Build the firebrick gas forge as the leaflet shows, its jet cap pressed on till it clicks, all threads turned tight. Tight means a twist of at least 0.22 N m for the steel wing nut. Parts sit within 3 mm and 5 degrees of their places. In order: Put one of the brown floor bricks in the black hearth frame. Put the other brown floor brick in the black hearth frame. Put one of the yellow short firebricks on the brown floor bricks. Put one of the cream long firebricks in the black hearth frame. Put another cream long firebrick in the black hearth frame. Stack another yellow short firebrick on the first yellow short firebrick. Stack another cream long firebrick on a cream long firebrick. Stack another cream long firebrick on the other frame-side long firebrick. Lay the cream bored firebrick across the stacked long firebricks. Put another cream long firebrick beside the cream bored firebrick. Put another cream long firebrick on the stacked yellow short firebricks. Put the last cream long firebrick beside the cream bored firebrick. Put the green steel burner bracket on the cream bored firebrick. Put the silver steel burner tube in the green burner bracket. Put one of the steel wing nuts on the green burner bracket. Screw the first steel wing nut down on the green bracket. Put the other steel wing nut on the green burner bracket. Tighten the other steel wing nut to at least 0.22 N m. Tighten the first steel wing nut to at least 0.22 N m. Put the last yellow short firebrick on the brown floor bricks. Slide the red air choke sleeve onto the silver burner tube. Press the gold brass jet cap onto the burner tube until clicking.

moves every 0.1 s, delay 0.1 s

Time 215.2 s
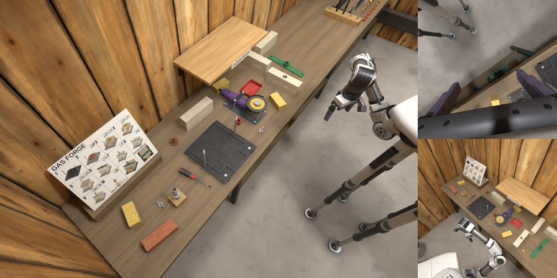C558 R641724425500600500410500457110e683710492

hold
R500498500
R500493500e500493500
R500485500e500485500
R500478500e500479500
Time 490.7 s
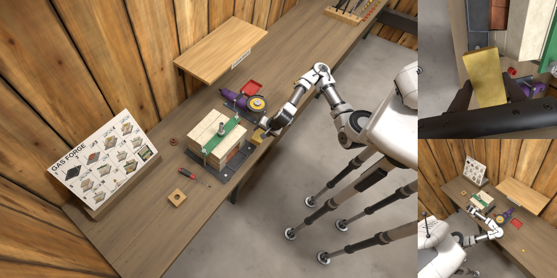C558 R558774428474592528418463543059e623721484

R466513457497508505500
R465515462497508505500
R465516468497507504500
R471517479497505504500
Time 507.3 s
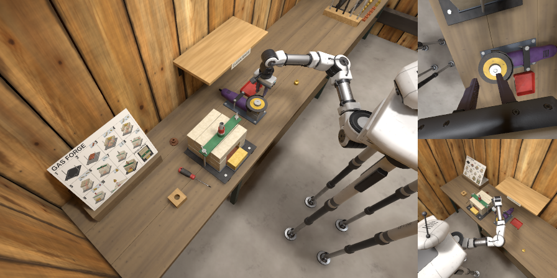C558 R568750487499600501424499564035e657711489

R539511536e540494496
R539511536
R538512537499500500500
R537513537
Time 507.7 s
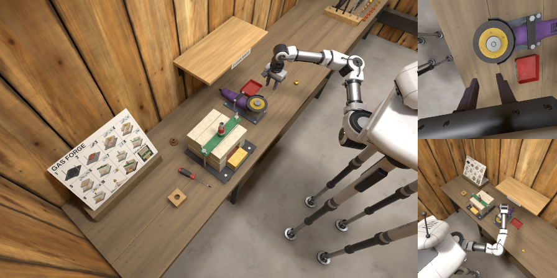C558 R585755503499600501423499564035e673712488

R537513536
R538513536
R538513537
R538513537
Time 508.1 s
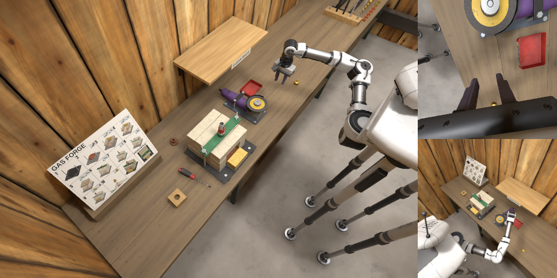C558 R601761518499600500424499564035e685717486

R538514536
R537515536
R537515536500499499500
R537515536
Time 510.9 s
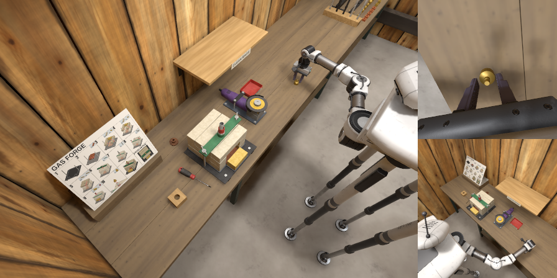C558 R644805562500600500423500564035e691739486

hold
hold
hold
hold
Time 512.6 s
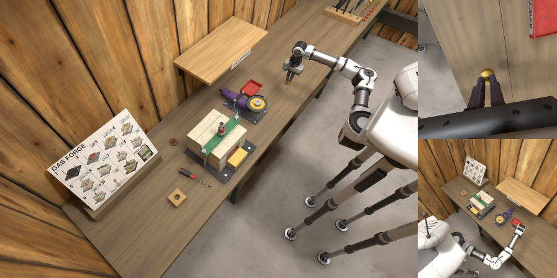C558 R615776533500600500423500564011e691725485

R462481463
R462481463
R463481463
R463481464
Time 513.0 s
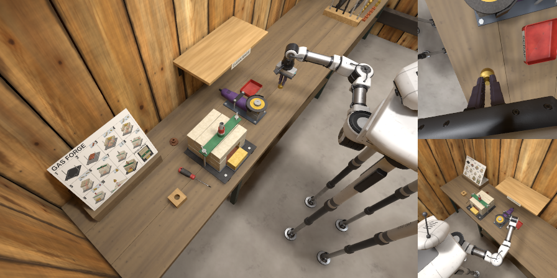C558 R599768517500600500423500564011e684720487

R462482464500500500500
R462482463
R463482463
R463482463
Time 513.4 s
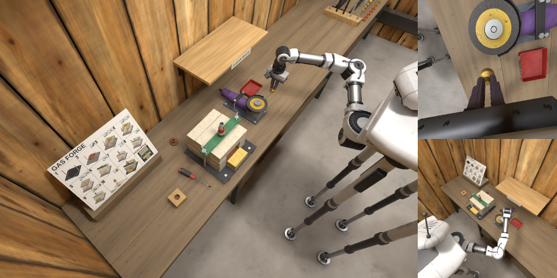C558 R583760501500600500423501564011e672715489

R462482464
R462483463
R462483463
R462483463
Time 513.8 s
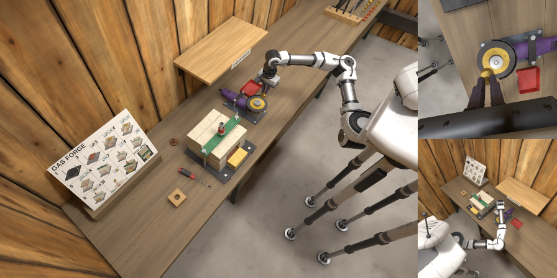C558 R567753485501600499423501564011e656709489

R462482464
R463483463
R463483463
R462483463
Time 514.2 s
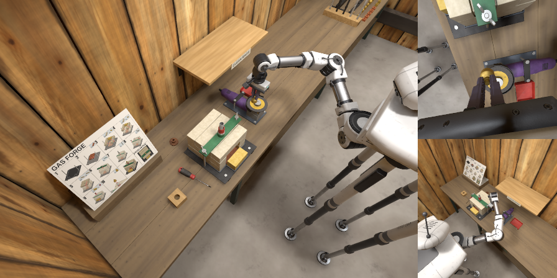C558 R551746469500600499423501564011e638704485

R462483463501500500500
R462483464
R462483463
R462483463
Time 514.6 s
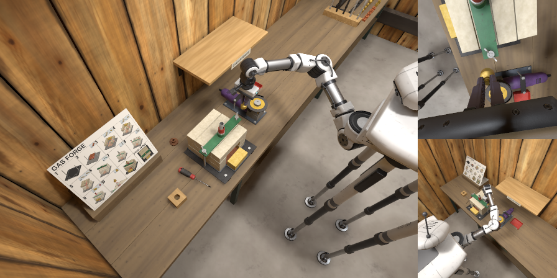C558 R535738453501600500423501564011e620699476

R462484463
R462484464
R464484465
R467485467
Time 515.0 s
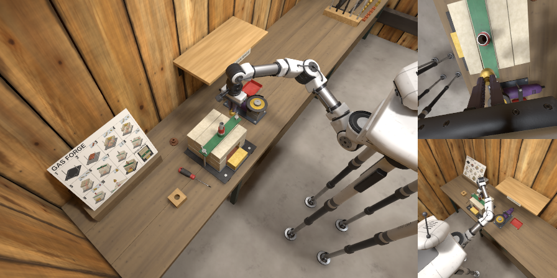C558 R519732437501600500423501564011e602697462

R473487473
R480489480
R489494490
R497498497
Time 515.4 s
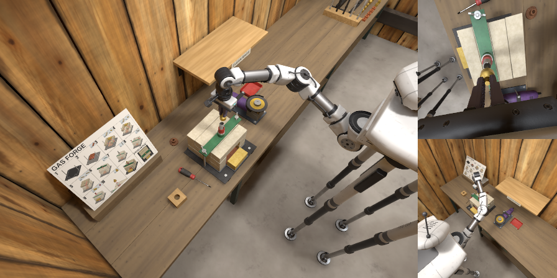C558 R510727428501600500423500564011e593696451

hold
hold
R500506499499500501500
R499513498
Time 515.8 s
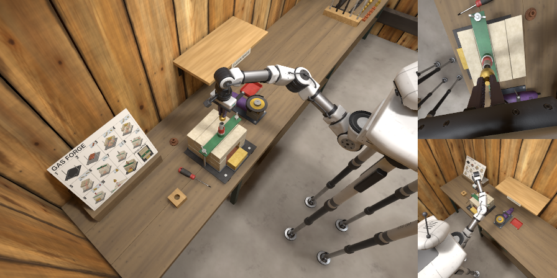C558 R510728428500600500423500564011e593696452

R499519499499500501500
R500521500
R500517500
R500512500
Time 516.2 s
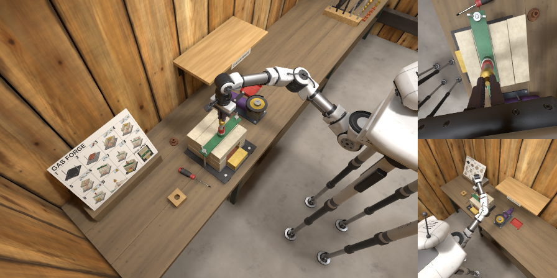C558 R510736427499600499423500564011e594700455

hold
hold
hold
R501503500
R500507500
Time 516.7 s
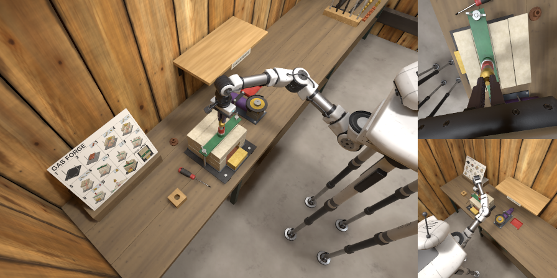C558 R510738427499600499423500564011e594700456

R500509500
R500509500
R501513500
R500516500
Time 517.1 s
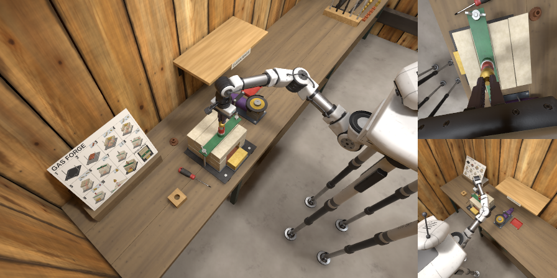C558 R510739427498600499423499564011e594701457

hold
hold
hold
R499501500500500500500
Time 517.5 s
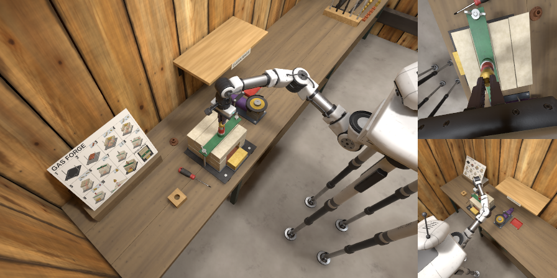C558 R510741427498600499423499564011e594702457

hold
hold
hold
R500500500
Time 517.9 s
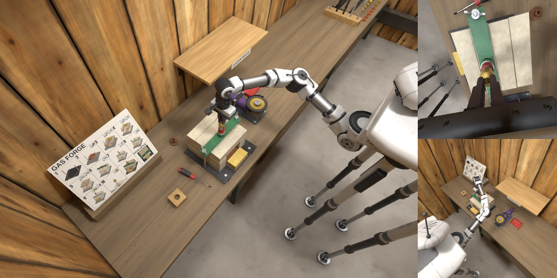C558 R510741427498600499423499564011e594701457

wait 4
R500500500500500500510
hold
hold
hold
R500498500
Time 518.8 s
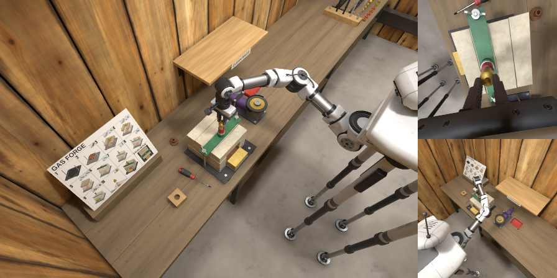C558 R510741427498600499423499564021e594701457

R500493500500500499500
R501484500
R500474500
R507474495
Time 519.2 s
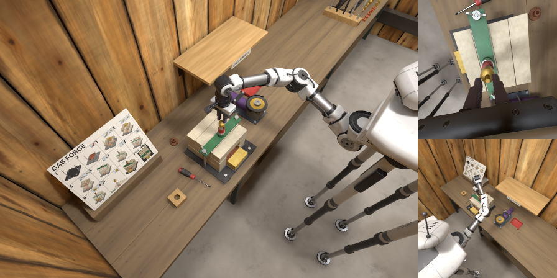C558 R510734428499600499423500564021e594699455

R518482484
R528493476500500500539
R534498471
R536502470
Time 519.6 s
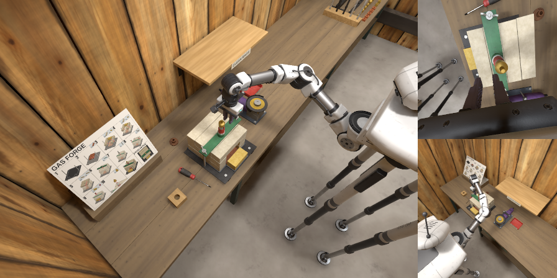C558 R521729419499600499423500564021e599694458

R535504471
R529505476
R523505481e506501506
R515505487e502506505
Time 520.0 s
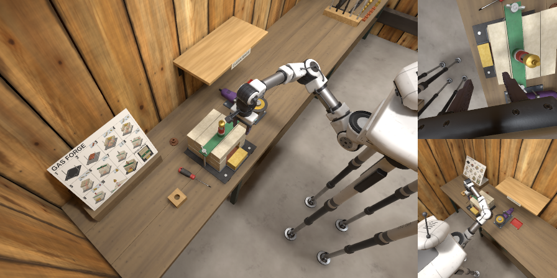C558 R533731408499600499423499564060e604693462

R507503494e500505503
hold
hold
hold
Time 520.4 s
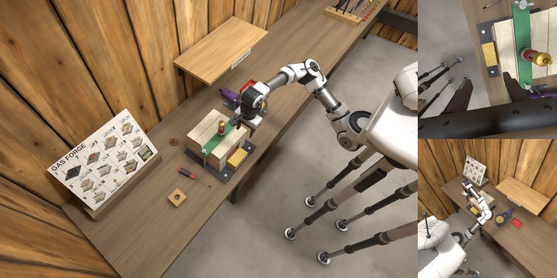C558 R535732407499600499423500564060e604694463

hold
hold
hold
hold
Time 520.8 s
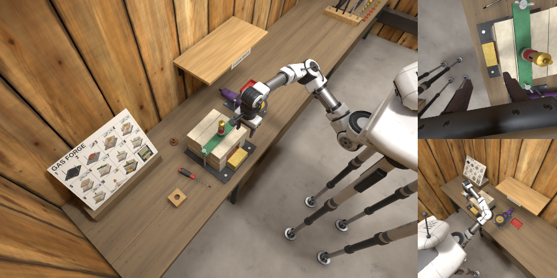C558 R535732407499600499423500564060e604694462

hold
hold
hold
hold
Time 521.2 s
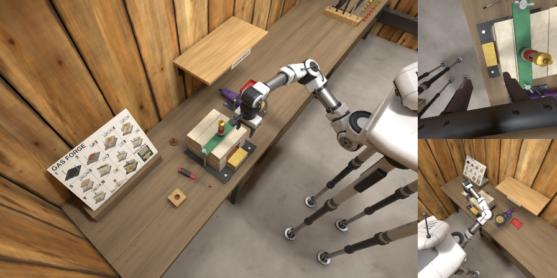C558 R535732407499600499423500564060e604694463

done
